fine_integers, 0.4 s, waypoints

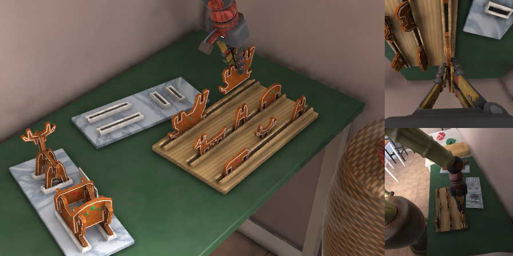R 547 -49 114, 0 -41 -91, 100 -1 0, 7. Camera -186 1104 997, 47 -62 -63, -78 -63 4
54700,-4894,11376,19969,19836,-4246,658

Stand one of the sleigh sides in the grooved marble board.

56327,-2744,17653,17321,21845,-3671,802
